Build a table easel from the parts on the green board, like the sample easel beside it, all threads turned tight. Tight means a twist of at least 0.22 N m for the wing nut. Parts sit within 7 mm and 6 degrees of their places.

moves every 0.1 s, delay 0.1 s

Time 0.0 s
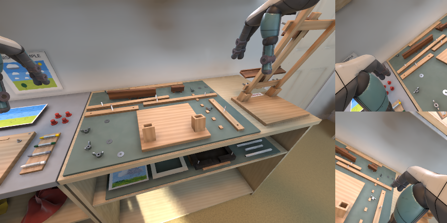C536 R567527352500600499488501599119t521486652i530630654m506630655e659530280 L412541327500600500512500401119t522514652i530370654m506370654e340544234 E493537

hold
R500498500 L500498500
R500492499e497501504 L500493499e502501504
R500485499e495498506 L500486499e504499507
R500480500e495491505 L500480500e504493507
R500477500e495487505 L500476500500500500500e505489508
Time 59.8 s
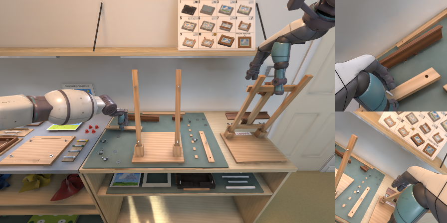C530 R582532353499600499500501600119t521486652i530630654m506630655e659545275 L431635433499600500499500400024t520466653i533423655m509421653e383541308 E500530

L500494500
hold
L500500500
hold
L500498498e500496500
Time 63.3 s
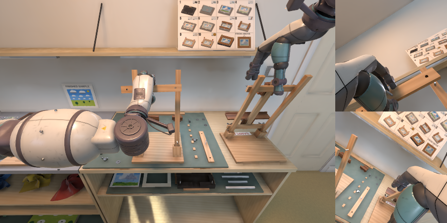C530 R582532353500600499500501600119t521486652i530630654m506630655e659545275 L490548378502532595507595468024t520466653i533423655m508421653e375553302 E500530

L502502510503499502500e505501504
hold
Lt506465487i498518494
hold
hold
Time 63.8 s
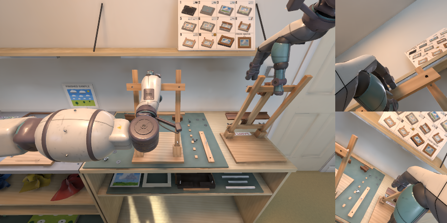C530 R582532354499600499500501600119t521486652i530630654m506630655e659545275 L493548383499527596504596473024t520466653i533423655m509421653e380554305 E500530

hold
hold
L500500501
hold
hold
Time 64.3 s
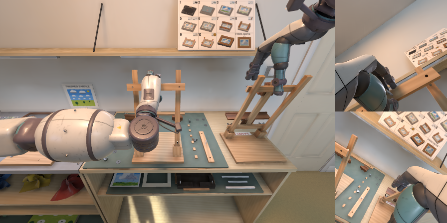C530 R582532354499600499500501600119t521486652i530630654m506630655e659545275 L493548383499527596504596473024t521465653i534422655m509421654e379554305 E500530

hold
L500504504501501500500
L500506508502501500500
L499505507
hold
hold
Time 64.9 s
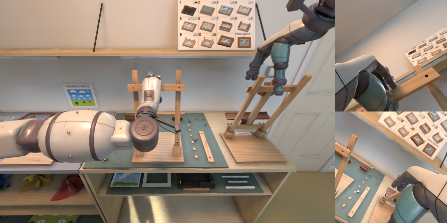C530 R582532354499600499500501600119t521486652i530630654m506630655e659545275 L493550385500526597504597474024t521465653i534422655m509421654e380556305 E500530

hold
hold
L501500501501500500500
L501500502
L500500504501503500500
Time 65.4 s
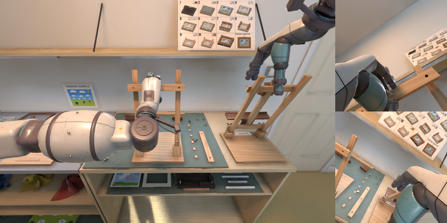C530 R582532354499600499500501600119t521486652i530630654m506630655e659545275 L493550386500525597504597475024t521465653i534422655m509421654e380556305 E500530

L498501504501505499500
L497501502500504499500i497519493
hold
hold
hold
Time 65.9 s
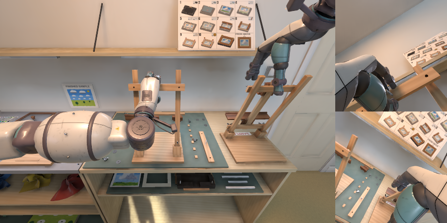C530 R582532354499600499500501600119t521486652i530630654m506630655e659545275 L492550387505525597503597475024t521466653i534422655m509421654e377556303 E500530

L500500501
hold
L499500501500499500500
L499500500
hold
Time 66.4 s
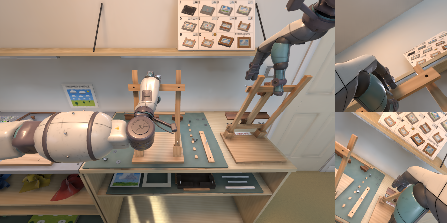C530 R582532354499600499500501600119t521486652i530630654m506630655e659545275 L492550387504525597504597475024t521466653i534422655m509421654e377556303 E500530

hold
L501500502500498501500e505496504
L502501504500496501500
hold
L501501501500498500500
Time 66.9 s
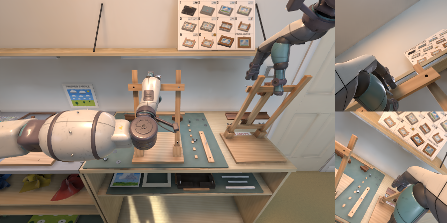C530 R582532354499600499500501600119t521486652i530630654m506630655e659545275 L492551388501525597504597475024t521466653i534422655m509421654e379556305 E500530

hold
hold
hold
hold
L500500503
L500501506
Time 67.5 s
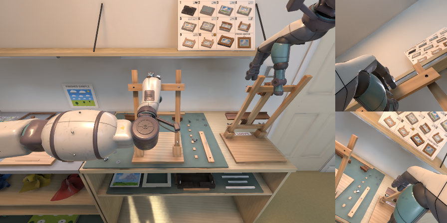C530 R582532354499600499500501600119t521486652i530630654m506630655e659545275 L492551388499525597504597475024t521466653i534422655m509421654e380556306 E500530

L500501507
L500501506
L500502506
L500502506
hold
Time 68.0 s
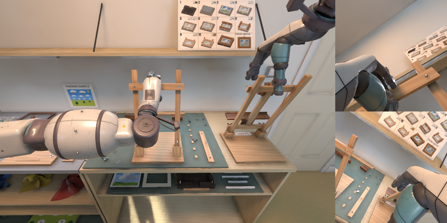C530 R582532354499600499500501600119t521486652i530630654m506630655e659545275 L492551391499525597504597475024t521466653i534422655m509421654e381557306 E500530

hold
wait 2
Lt503482496i499510497m500506498
L500500500t500501500i500501500m500501500
Li500499500m500499500
hold
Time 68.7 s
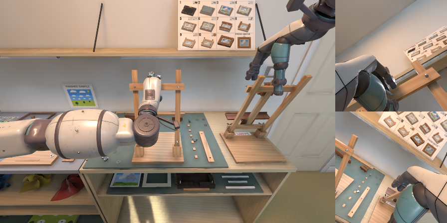C530 R582532354499600499500501600119t521486652i530630654m506630655e659545275 L492551392499525597504597475027t521468653i534422655m509421654e381557306 E500530

Lt500499500i500499500m500499500
L500499498t500500499i500499500m500499500
L500496487t500503500i500494500m500495500e498495499
L500493476t501507499i500490499m500491500e496494498
L500492470t501509500i500488499m500488500e495496497
L500492471i500491500e496498497
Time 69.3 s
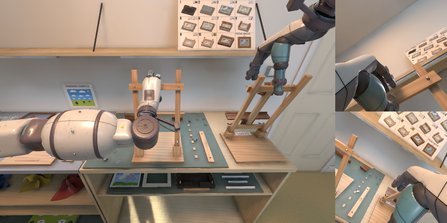C530 R582532353499600499500501600119t521486652i530630654m506630655e659545275 L492550387500525597504597475036t521471653i534415655m509415654e380555305 E500530

L500494482m500496500
Lt500501500
hold
hold
hold
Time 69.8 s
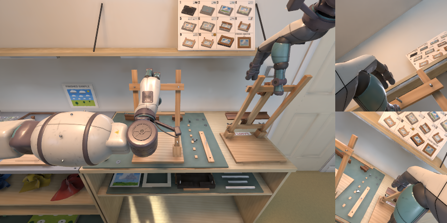C530 R582532354499600499500501600119t521486652i530630654m506630655e659545275 L492548379499525597504597475051t521478653i534407655m509407654e378555304 E500530

B499498500
B496494500
B493489500
B491484501
L503499498 B489479501
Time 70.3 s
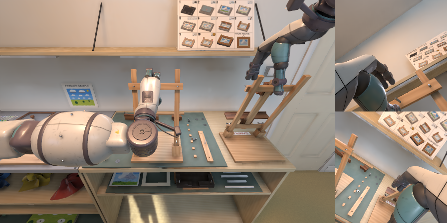C530 R582532353500600499500501600119t521486652i530630654m506630655e660545274 L492548379500525597504597475051t521478653i534407655m509407654e379555304 E500530

B486475501
B484472500
B482469501
B481467501
B480465501
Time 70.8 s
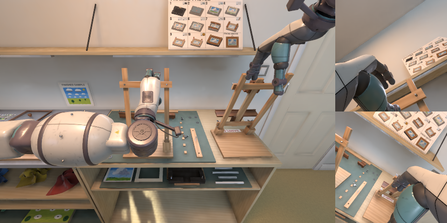C530 R582532353500600499500501600119t521486652i530630654m506630655e659545275 L492548379499525597504597475051t521478653i534407655m509407654e379555304 E500530

B479463501
B479462501
B479462501
B479462501
B479463501
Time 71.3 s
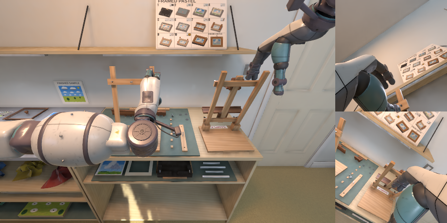C530 R582532354499600499500501600119t521486652i530630654m506630655e659545275 L492548379499525597504597475051t521478653i534407655m509407654e378555304 E500530

B480465501
B481467501
L499500500499500500500 B482469501
B484472501
B487476501
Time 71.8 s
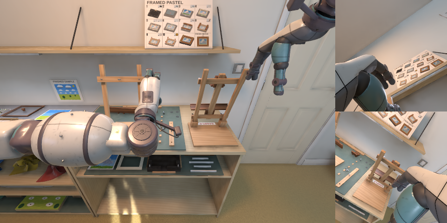C530 R582532354499600499500501600119t521486652i530630654m506630655e659545275 L492548379499525597504597475051t521478653i534407655m509407654e378555305 E500530

L499501501 B489481501
B491485500
B494489500
B496493500
hold
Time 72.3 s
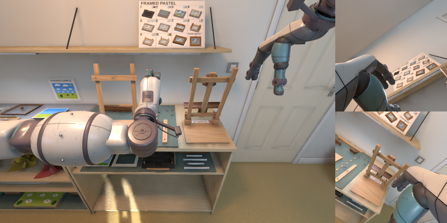C530 R582532354499600499500501600119t521486652i530630654m506630655e659545275 L492548379499525597504597475051t521478653i534407655m509407654e378555305 E500530

hold
hold
L498505504497502497500
L497509506493503494500
L493512509489505492500
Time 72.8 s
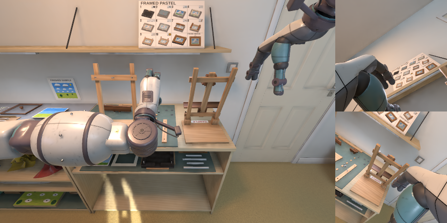C530 R582532353499600499500501600119t521486652i530630654m506630655e659545275 L492549379501527596505596473051t521478653i534407655m509407654e378555304 E500530

L489514511487506490500
L485515512486505489500e482499485
L483515513485504489500e482495485
L483514513484504489500
L484515512484504490500
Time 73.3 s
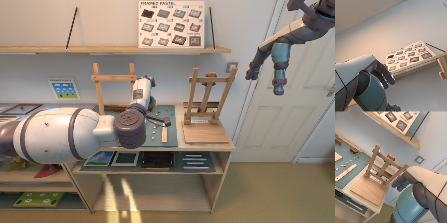C530 R582532353499600499500501600119t521486652i530630654m506630655e659545275 L487557385515547587518585451051t521478653i534407655m509407654e371556298 E500530

L485514511484502491500
L486514511483501492500
L488515511483500492500e493492494
L490515511483499492500e496491497
L492515511483498493500e500492501
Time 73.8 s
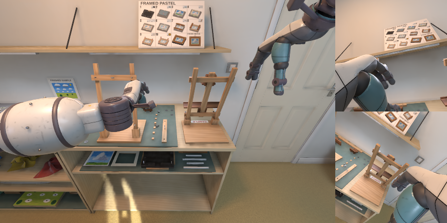C530 R582532353499600499500501600119t521486652i530630654m506630655e659545275 L480566391528568568529562427051t521478653i534407655m509407654e364554292 E500530

L493516511482497495500
L496517510482496496500
L498516510482494496500
L499517509483492497500
L500517509484491499500e518493517
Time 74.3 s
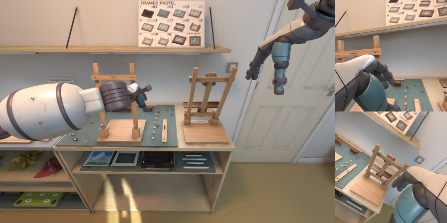C530 R582532353499600499500501600119t521486652i530630654m506630655e659545275 L477575395532583545539532414051t521478653i534407655m509407654e367551295 E500530

L502518509484490500500
L503518510485489500500
L505520510486487501500
L506519510487486502500
L507519510488486503500e533497524
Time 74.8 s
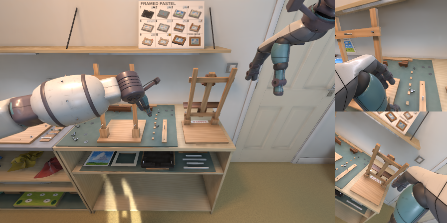C530 R582532354500600499500501600119t521486652i530630654m506630655e659545275 L478587400526593524559505419051t521478653i534407655m509407654e382550307 E500530

L508519510489485503500
L509519511490484504500
L511521511491484504500
L512522512492483504500
L514522513493483504500
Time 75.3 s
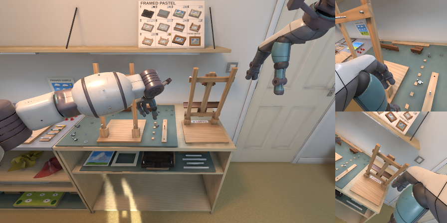C530 R582532353500600499500501600119t521486652i530630654m506630655e659545275 L482597404517598512577495437051t521478653i534407655m509407654e397551317 E500530

L515522514494483504500e547505518
L517524514495482504500e550503517
L518524516495482504500e553497516
L519526517495482504500e557499514
L519525518497482504500e560504511
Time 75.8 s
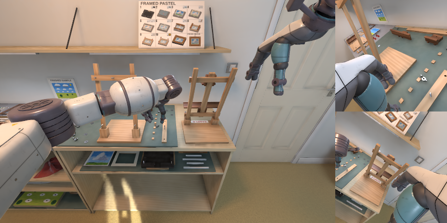C530 R582532354500600499500501600119t521486652i530630654m506630655e659545275 L490610411508600504594494466051t521478653i534407655m509407654e423553326 E500530

L520526516498482504500
L518526514498484504500
L514525511498486503500
L509521508500491502500
L505517505501496501500
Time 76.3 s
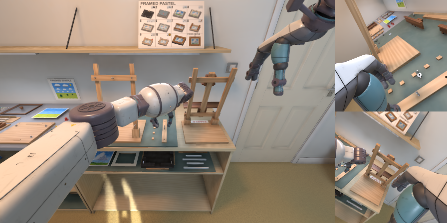C530 R582532354500600499500501600119t521486652i530630654m506630655e659545275 L499623419501600499600499496051t521478653i534407655m509407654e454558329 E500530

L502510502
hold
L500500500
hold
hold
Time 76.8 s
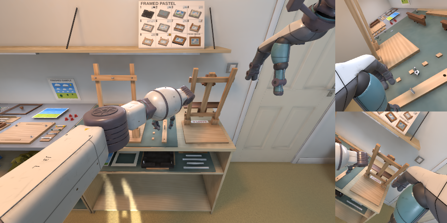C530 R582532354499600499500501600119t521486652i530630654m506630655e659545275 L500628420500600500600500500051t521478653i534407655m509407654e460561329 E500530

hold
hold
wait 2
L501506500
L501512499
L502516499
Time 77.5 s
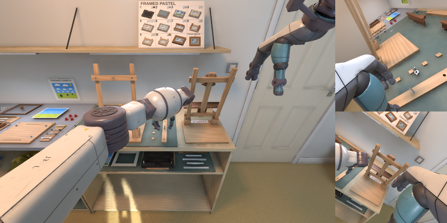C530 R582532354499600499500501600119t521486652i530630654m506630655e659545275 L500629421500600500600500500051t521478653i534407655m509407654e460561329 E500530

L502517500
L501520499
L500522499
L499517500500500500500
L500510500
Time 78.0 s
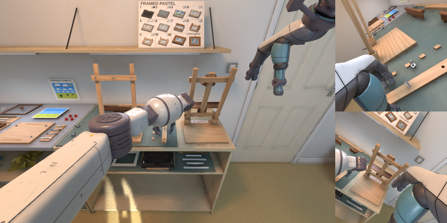C530 R582532354499600499500501600119t521486652i530630654m506630655e659545275 L501638420501600500600499500051t521478653i534407655m509407654e463567328 E500530

L500503501
hold
hold
hold
Lt500498501i500502500m500501501
Lt500495501i500505500m500504501
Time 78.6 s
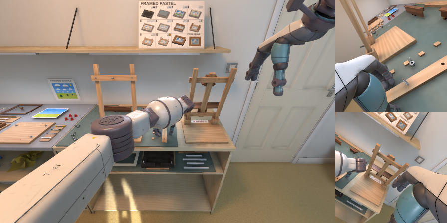C530 R582532354499600499500501600119t521486652i530630654m506630655e659545275 L501641420500600500600500500051t521478653i534407655m509407654e464568327 E500530

Lt500495500
Lt500494500i500506500m500506500
Lt500494500i500505500m500506500
Lt500495500i500506500m500506500
Lt500494500i500506500m500506500
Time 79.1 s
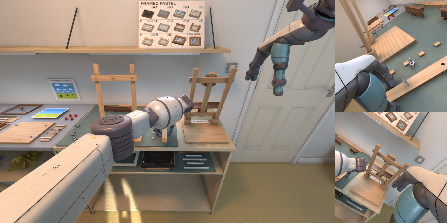C530 R582532354499600499500501600119t521486652i530630654m506630655e659545275 L501641420500600500600500500038t521472654i534414655m509413655e464568327 E500530

Lt500494500i500506500m500506500
Lt500493499i500500499m500506499
Lt500492499m500506499
L499502500t500492499i500498500m500506500
Lt500497499m500500499
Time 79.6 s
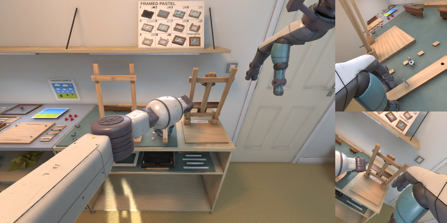C530 R582532354499600499500501600119t521486652i530630654m506630655e659545275 L501641420501600500600499500029t521469654i534417654m509421655e464568327 E500530

Lt501485496i499506499m500505497
Lt502472492i498513497m499511495
Lt504464487i498516495m499516493
hold
Lt504465487i498515495m499517493
Lt503466488
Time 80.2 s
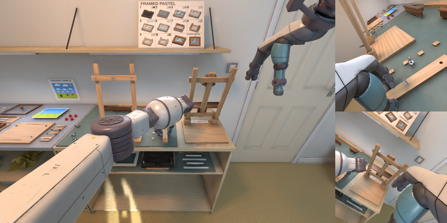C530 R582532354499600499500501600119t521486652i530630654m506630655e659545275 L501641420501600500600499500024t522465653i533420654m509421654e464568327 E500530

hold
L499500500
L499495500e498494502
L499489500
L499482500
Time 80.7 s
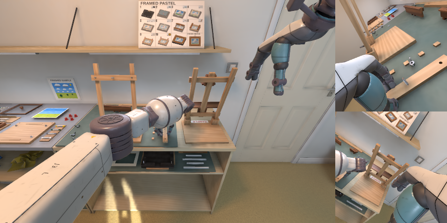C530 R582532353499600499500501600119t521486652i530630654m506630655e659545275 L501639420501600500600499500024t522465653i533420654m509421654e463567327 E500530

L500479500
L500481500
L500487500
L500495500
hold
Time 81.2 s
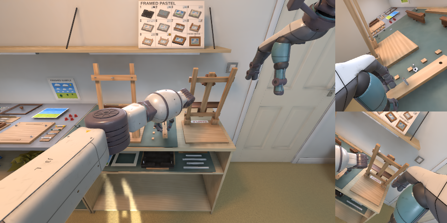C530 R582532353499600499500501600119t521486652i530630654m506630655e659545275 L501631420501600500600499500024t522465653i533420654m508421654e461562329 E500530

hold
hold
L494497496502504500500
L488494492505509500500
L480489486507512500500e438493500
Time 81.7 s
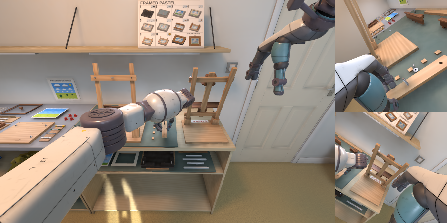C530 R582532353499600499500501600119t521486652i530630654m506630655e658545275 L499630419500600502600500496024t522465653i533420654m508421654e457562329 E500530

L477486481508514500500e433490497
L476483479509516501500e433489493
L478485477509516501500e438490490
L479485478509516501500
L479486478509515502500
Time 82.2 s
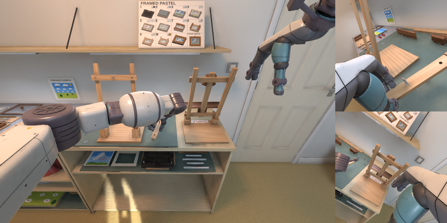C530 R582532354499600499500501600119t521486652i530630654m506630655e659545275 L487622408501598520594506466024t522465653i533420654m508421654e418557325 E500530

L478487480509515502500
L478489481509515502500
L478492482509515503500e455490480
L478492484510514503500e458490479
L478492485511514503500t502466488e461492478
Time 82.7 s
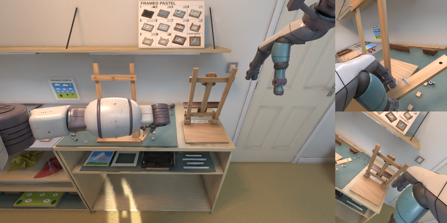C530 R582532353499600499500501600119t521486652i530630654m506630655e659545275 L477616400504594535582517446024t522465653i533420654m508421654e398553317 E500530

L478495486511514503500e461495476
L477496487511514504500e462498474
L477495488511513505500e463498473
L477496488512512505500e466498473
L476497489512512505500e467500471
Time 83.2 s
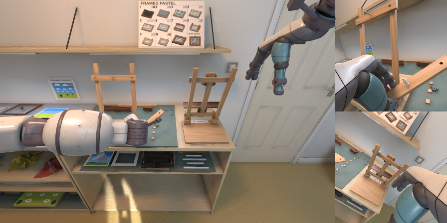C530 R582532353499600499500501600119t521486652i530630654m506630655e659545275 L465613394508585552564536432024t521465653i533420654m508421654e377550304 E500530

L475498490512512506500e469502470
L475499491513511506500e471504470
L474501492513511507500e473504470
L474500493513510508500e475505470
L473500495514509508500e477505471
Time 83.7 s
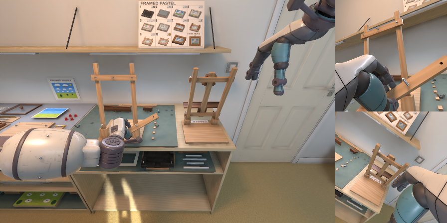C530 R582532353499600499500501600119t521486652i530630654m506630655e659545275 L451612389510572569544559432024t521465653i533420654m508421654e361551288 E500530

L473501496514508508500e480506473
L471503498514507509500e483507475
L471503501514507510500e486506478
L470505505514506510500e489507482
L469506508514504511500e493508487
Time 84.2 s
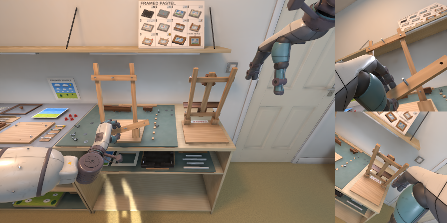C530 R582532353499600499500501600119t521486652i530630654m506630655e659545275 L437612389510554583523580445024t521465653i533420654m508421654e351553275 E500530

L468508512514503511500e497507493
L469509515514503512500e500506499
L474509518513501511500
L480509519511500510500
L488507517508499508500
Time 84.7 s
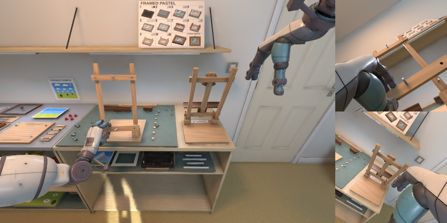C530 R582532353499600499500501600119t521486652i530630654m506630655e659545275 L421615397504534594502594466024t521465653i533420654m508421654e350557272 E500530

L494505513505499505500
L499502507503499502500
L500500502
L500499500500500500500
hold
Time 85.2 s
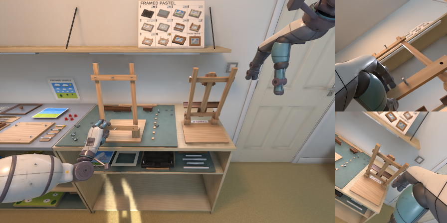C530 R582532353499600499500501600119t521486652i530630654m506630655e659545275 L418617402502527596496596473024t521465653i533420654m508421654e353560276 E500530

L500500501
L500502507500499499500
L500502512501499499500
L500502509
Le502498503
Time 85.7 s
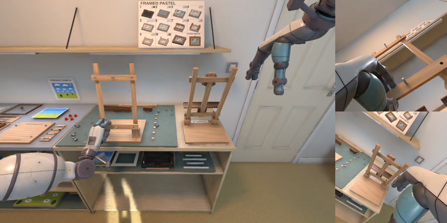C530 R582532353499600499500501600119t521486652i530630654m506630655e659545275 L418617405501527596497596473024t521465653i533420654m508421654e354561277 E500530

hold
hold
hold
hold
L501500502500500499500
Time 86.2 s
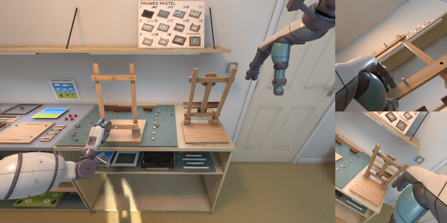C530 R582532354499600499500501600119t521486652i530630654m506630655e659545275 L418617405501527596497596473024t521465653i533420654m508421654e355561279 E500530

L501500502
L501500503
L500501505
L500501506
L500502505
